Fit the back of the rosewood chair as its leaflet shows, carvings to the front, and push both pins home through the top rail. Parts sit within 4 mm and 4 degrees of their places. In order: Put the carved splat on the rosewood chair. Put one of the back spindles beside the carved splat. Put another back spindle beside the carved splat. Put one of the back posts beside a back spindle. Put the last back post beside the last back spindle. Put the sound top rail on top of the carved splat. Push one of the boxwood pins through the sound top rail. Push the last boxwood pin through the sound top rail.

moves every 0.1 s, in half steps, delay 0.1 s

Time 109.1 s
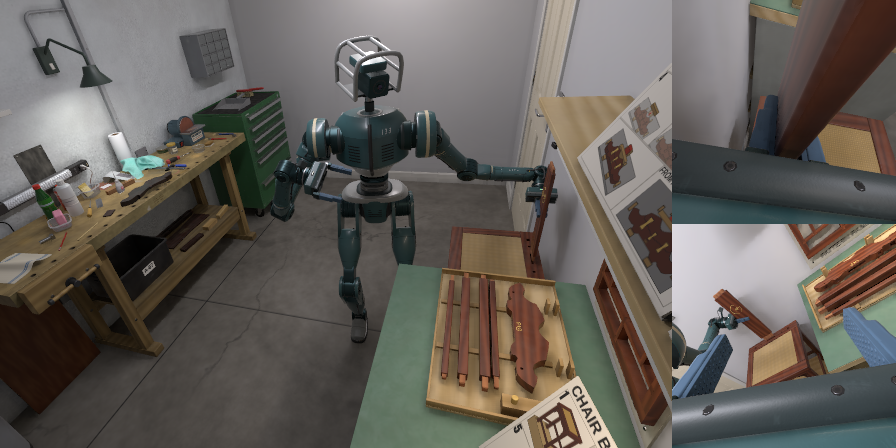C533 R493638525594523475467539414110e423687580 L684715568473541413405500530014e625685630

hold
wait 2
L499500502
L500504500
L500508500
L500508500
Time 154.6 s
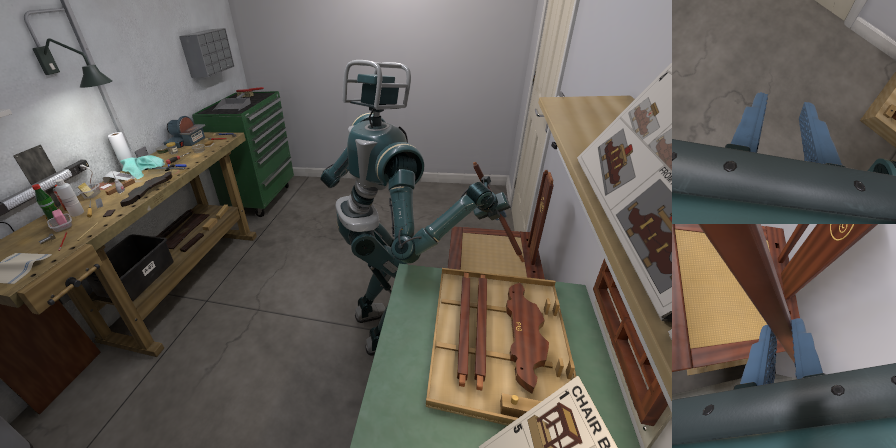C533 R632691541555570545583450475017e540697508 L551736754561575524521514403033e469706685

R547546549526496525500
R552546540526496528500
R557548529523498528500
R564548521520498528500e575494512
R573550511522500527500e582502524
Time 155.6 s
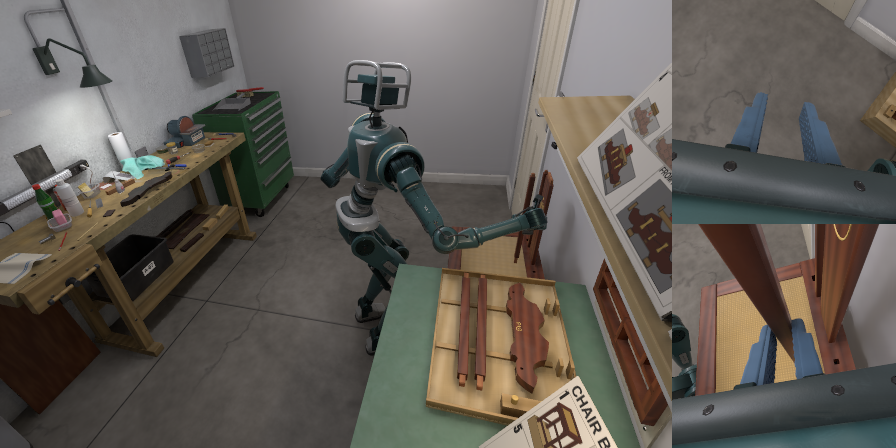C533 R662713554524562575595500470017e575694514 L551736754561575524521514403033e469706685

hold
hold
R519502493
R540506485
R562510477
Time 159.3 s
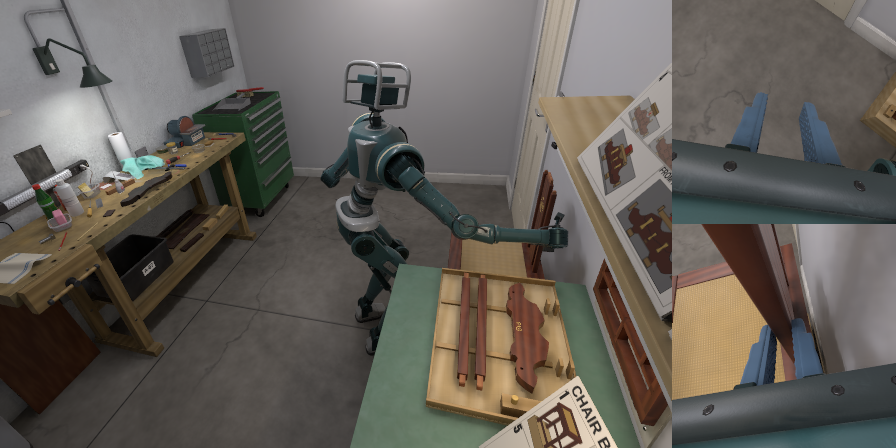C533 R679729547524562575595500469017e593690525 L551736754561575524521514403033e469706685

hold
hold
R499502502500500500516
hold
hold
hold
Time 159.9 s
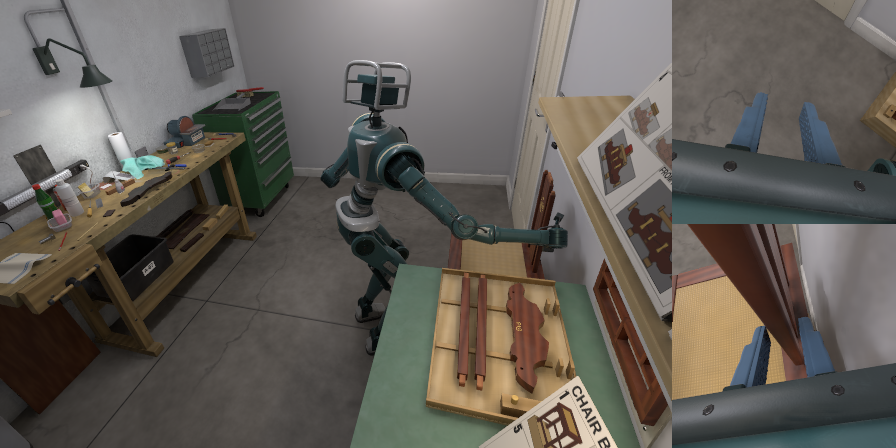C533 R679729547524562575595500469033e593690525 L551736754561575524521514403033e469706685

hold
hold
hold
hold
hold
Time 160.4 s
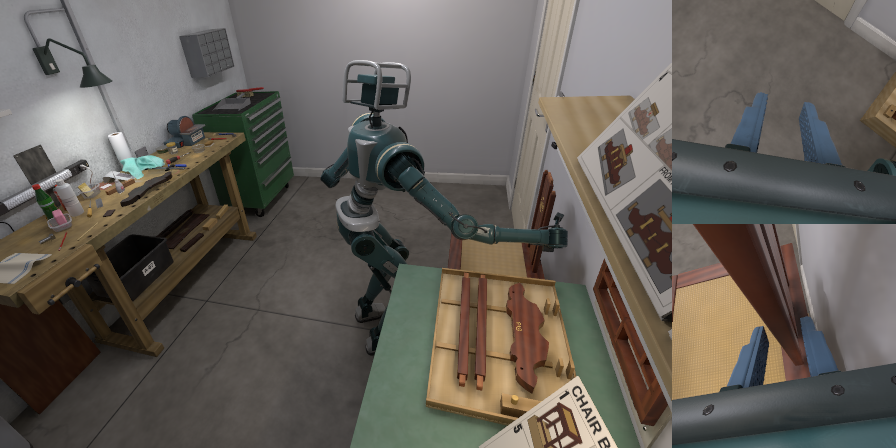C533 R679729548524562575595500469033e593690525 L551736754561575524521514403033e469706685

R498500499
hold
hold
hold
R493492481
R483486459497500500500
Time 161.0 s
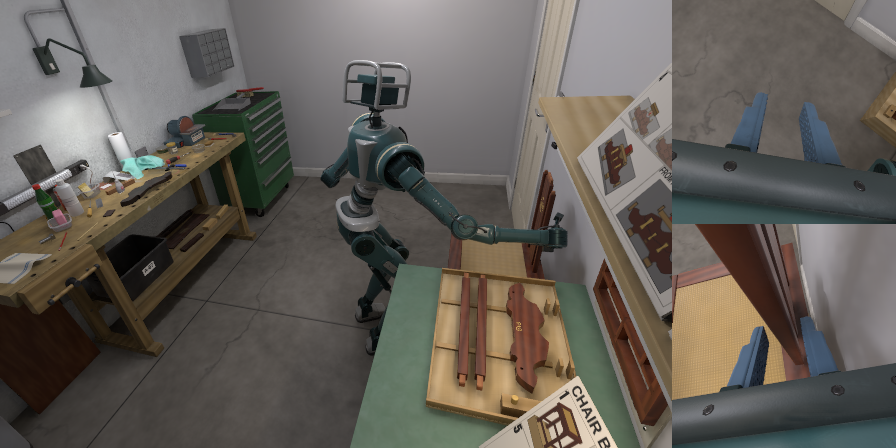C533 R679729547524562575595500469033e593690525 L551736754561575524521514403033e469706685

R460482439489504504500
R436482431479506508500
R420480427471508512500
R416480429468508512508
R417478428465504512500e423454436
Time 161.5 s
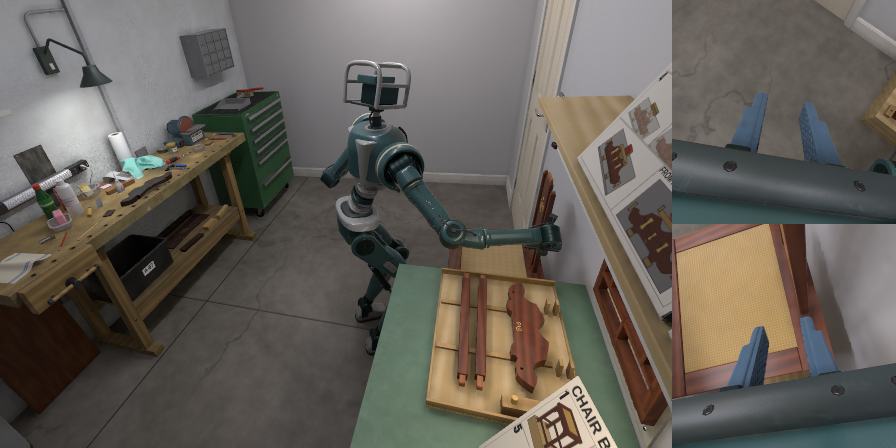C533 R664724530523576561593500464033e579687511 L551736754561575524521514403033e469706685

R418476423465502512500e434444445
R421476420464502514500e439436452
R424476417464500514500e448440462
R428474416465498512500e453466478
R432474411465498512500e457490489
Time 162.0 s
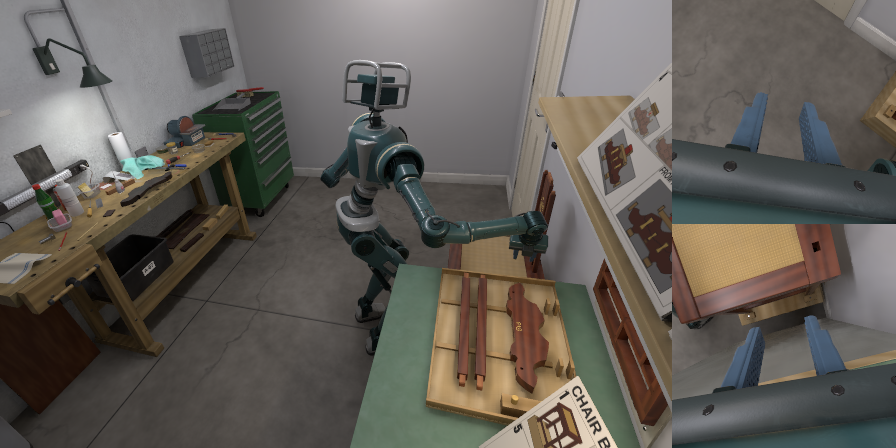C533 R642718510514593533593499463041e561672497 L551736754561575524521514403033e469706685

R431476408464498511500
R433474407463498512500
R433474404463498512500
R433476404464498514500
R433478404464498514500
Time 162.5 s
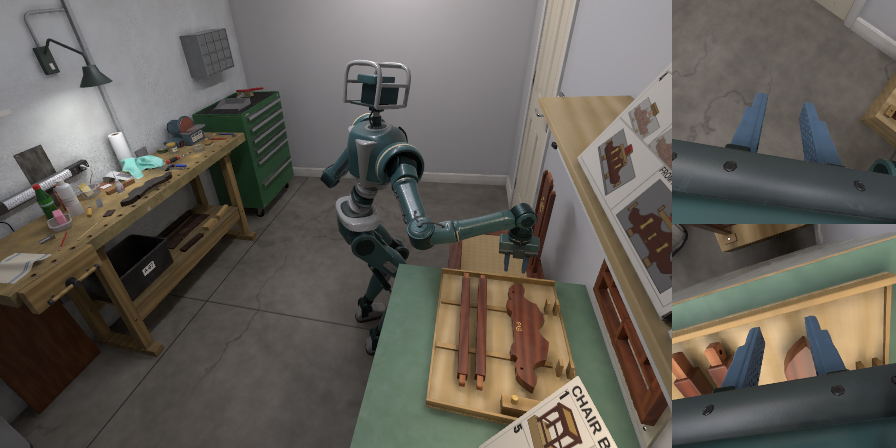C533 R625710486504600500594496466041e550672495 L551736754561575524521514403033e469706685

R431478403463498512500
R430480404464498514500
R427482404464500514500
R423486406464502514500
R420490409466502515500
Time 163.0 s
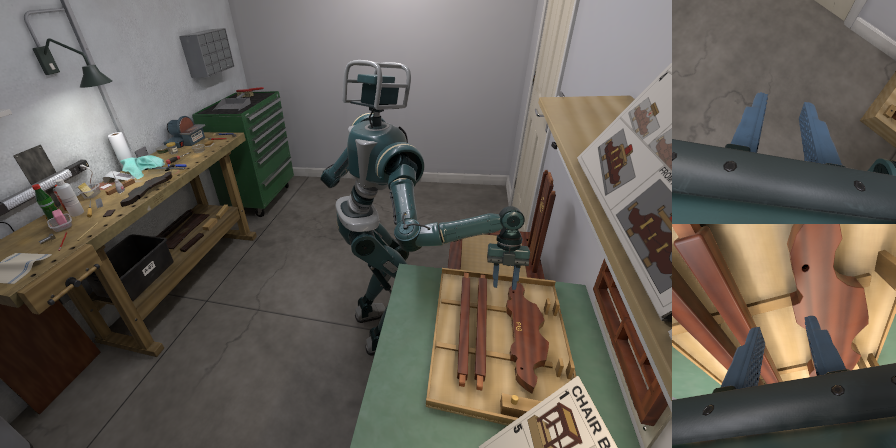C533 R606705461493594468595496469041e540673495 L551736754561575524521514403033e469706685

R416496416466504518500
R414502425467504516500
R430504444474504512500
R449504464482502508500
R475504483490502505500
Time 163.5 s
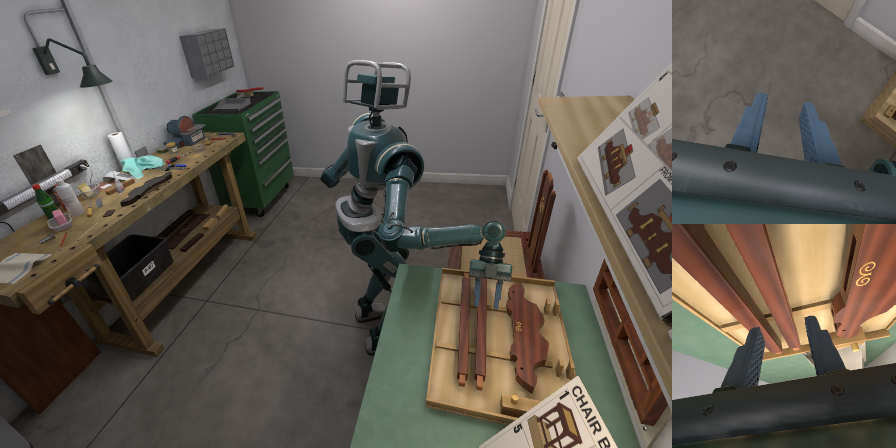C533 R587704442481581444595499467041e527673497 L551736754561575524521514403033e469706685

R491502495
hold
hold
R498520490500498500500
R499540483
R499554483
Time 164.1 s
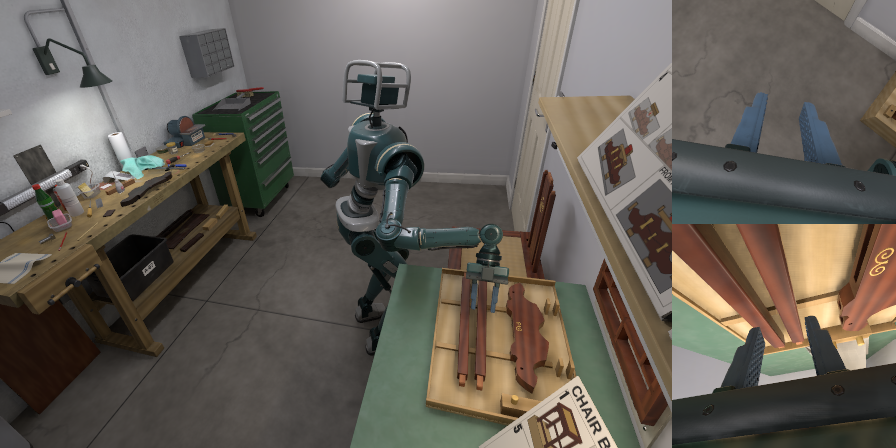C533 R585706440480579442595500467041e525673498 L551736755561575524521514403033e469706685

R499556489e499518507
R498550496500498497500
R500540500
R500522500500500500500
hold
